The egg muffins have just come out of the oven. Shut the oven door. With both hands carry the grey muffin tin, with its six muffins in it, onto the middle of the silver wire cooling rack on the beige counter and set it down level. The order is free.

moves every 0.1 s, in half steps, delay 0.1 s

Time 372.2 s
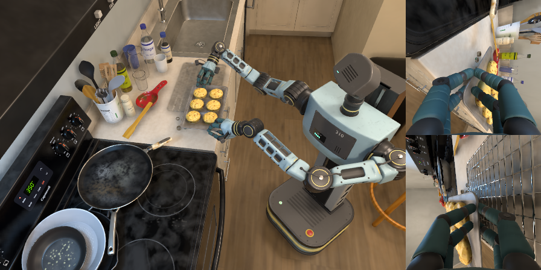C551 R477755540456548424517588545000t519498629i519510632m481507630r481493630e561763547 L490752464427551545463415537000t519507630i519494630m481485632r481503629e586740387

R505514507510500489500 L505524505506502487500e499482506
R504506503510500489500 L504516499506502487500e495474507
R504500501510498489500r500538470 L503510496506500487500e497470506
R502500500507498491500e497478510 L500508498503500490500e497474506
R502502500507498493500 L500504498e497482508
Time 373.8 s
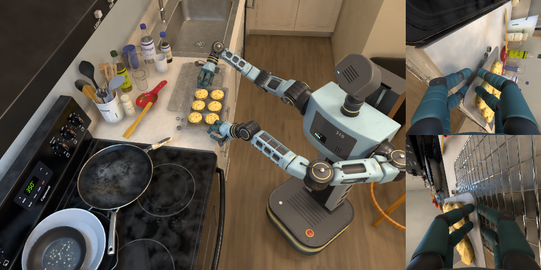C551 R478758542459555427524584549000t518495629i519509631m481509631r481493630e561760549 L491758465433556548455417533013t519515631i519486631m481484631r481514631e585734388

R505504507503502496500t500505499i500480488m500483491r500514494 L516498484i500498500r500502500
R506504517503504496500i500481489m500484491r500513494 L524500471
R508504531504506497500m500485492 L534494458
R510504546503510496500i500482490r500512494 L539482447
R510504558503514496500t500505499r500512495 L541464437
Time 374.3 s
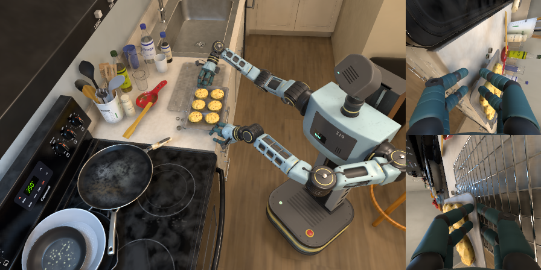C551 R478758545458555428526583549000t518494630i519509631m481509631r481492631e561760549 L495757459433556548455417533018t519517631i519483631m481483631r481517631e587735378

R512504564503516496500i500483491m500486493 L538446428
R513504568503518496500 L534434426
R513504570503518496500i500484491r500512495 L530428427
R513504570503518496500 L524434439
R513502570502518498500r500511495 L516450456
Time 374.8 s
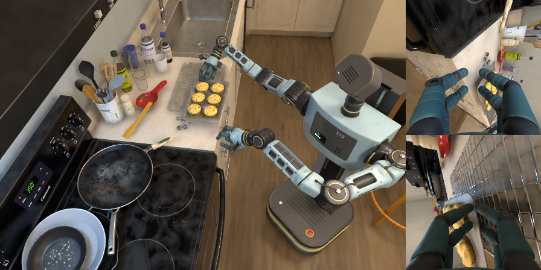C551 R480758559450555433532583545000t518493631i519509631m481509631r481492631e562757551 L502745444433556548455417533018t519517631i519483631m481483631r481517631e592730363

R513502570502520498500 L509468475
R513504570502520498500 L506484489
R513502570502520498500
R513502570503520496500
R511502570501520496500
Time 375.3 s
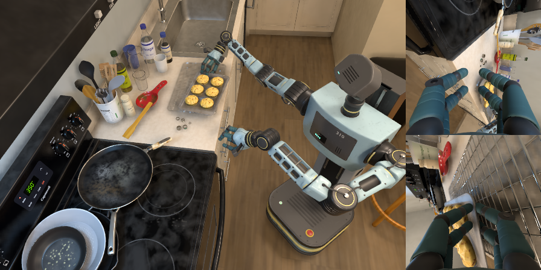C551 R483758574442555440537583541000t518493631i519509631m481509631r481492630e562752552 L504740439433556548454417533018t519517631i519483631m481483631r481517631e593729361

R511502568501520496500
R510502560502518498500
R510502548502514498500
R507502535502512498500
R505502523
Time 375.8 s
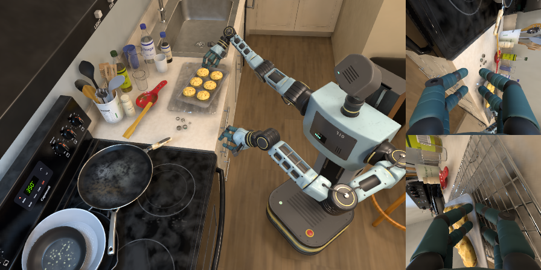C551 R484758586435555447541584536000t518492631i519508631m481509631r481492630e561746554 L504740440433556548454417533018t519517631i519483631m481483631r481517631e593729361

R504502515
Rt501507497m500487493r500510496
hold
hold
R502502502
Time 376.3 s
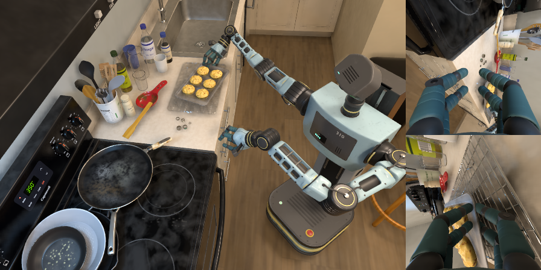C551 R485758588434555449542583536000t518493630i519508631m481508631r481493630e561745554 L504740440433556548454417533018t519517631i519483631m481483631r481517631e593729361

hold
Rt500509496i500482490m500484492r500514495
R502500502t500516492i500473482m500475485r500523488
Rt500519490i500469478m500471481r500528484
R501498504500504498500m500470480
R499498506500506498500i500468478r500526485
R497498508502510498500
R493498509502514498500
R490498511503516496500
R488498511503516496500
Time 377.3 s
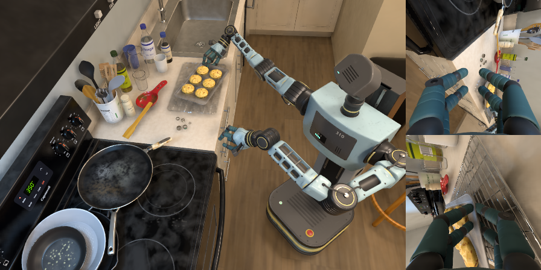C551 R484758590432555451543584533000t518494630i519508631m481508631r481493630e561746554 L504740440433556548454417533018t519517631i519483631m481483631r481517631e593729361

R491498509503514496500 L502500498
hold
R499498504502508498500
hold
hold
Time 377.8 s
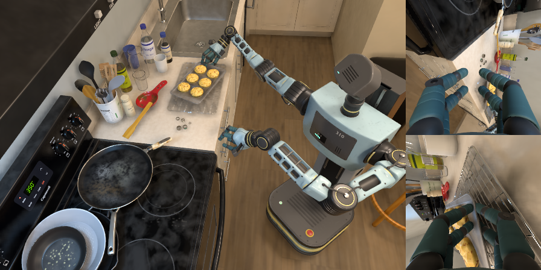C551 R482758591429555456546584530000t518494630i519508631m481508631r481494630e562747554 L504740440433556548454417533018t519517631i519483631m481483631r481517631e593729361

Rt501518491i500468477r500524487
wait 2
R502498500501502496500t500509496i500482491m500484492r500513495
Rt499500500i500499500m500501500r500501500
Rt500498500i500502500m500502500r500498500
Rt500496500i500504500m500503500r500496500
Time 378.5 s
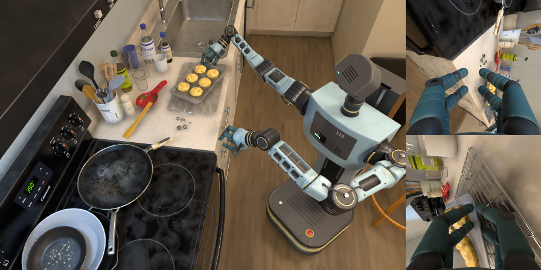C551 R482758591429555456547583529002t518492630i519510632m481512632r481492630e562746554 L503740440433556548454417533018t519517631i519483631m481483631r481517631e593729361

Rt501491500i500508499m500507499r500490500
Rt501489500i500508499m500508499r500488501
R502498498t501492501i500505500m500505500r500492501
Rt500497501i500502500r500497501
hold
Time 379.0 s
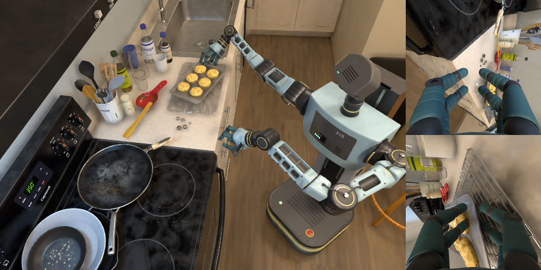C551 R482758592429556457548583530020t519481631i519518631m481519631r481482631e562747554 L503740440433556548454417533018t519517631i519483631m481483631r481517631e593729361

Rt500501500
R506498501m500499500
R512498504
R521498509
R534498517
R548492521
R562480522
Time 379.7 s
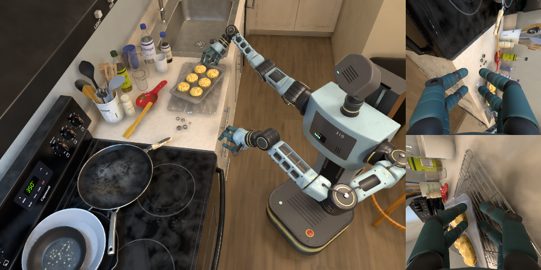C551 R485758594429556457547583530020t519482631i519518631m481518631r481482631e564746554 L503740440433556548454417533018t519517631i519483631m481483631r481517631e593729361

R572462518
R580440509
R581428501
R577422496
R565432495
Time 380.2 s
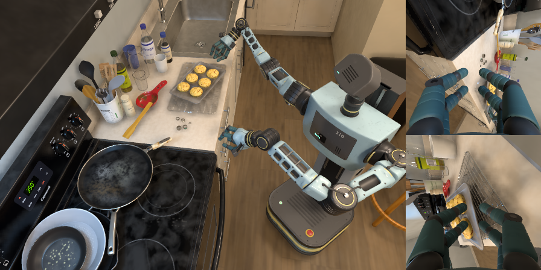C551 R500748597429556457547583530020t519482631i519518631m481518631r481482631e571746557 L503740440433556548454417533018t519517631i519483631m481483631r481517631e593729361

R549450495
R531468494
hold
hold
hold
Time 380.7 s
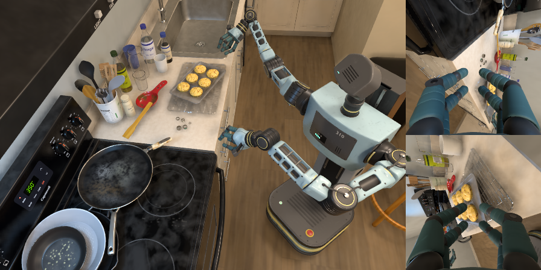C551 R508739596429556457548583530020t519482631i519518631m481518631r481482631e573745558 L503740440433556548454417533018t519517631i519483631m481483631r481517631e593729361

hold
hold
hold
hold
hold
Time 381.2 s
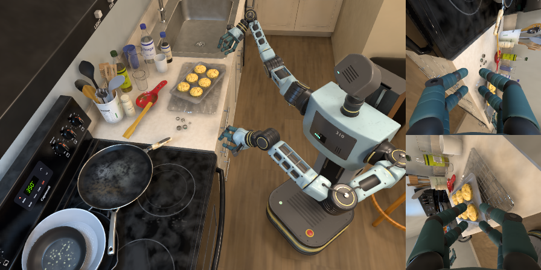C551 R508739596429556457548583530020t519482631i519518631m481518631r481482631e573745558 L503740440433556548454417533018t519517631i519483631m481483631r481517631e593729361

hold
hold
hold
hold
hold
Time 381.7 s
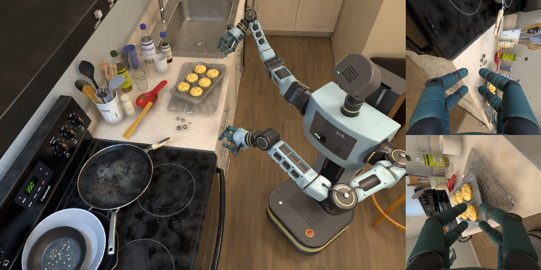C551 R508739596429556457548583530020t519482631i519518631m481518631r481482631e573745558 L503740440433556548454417533018t519517631i519483631m481483631r481517631e593729361

done
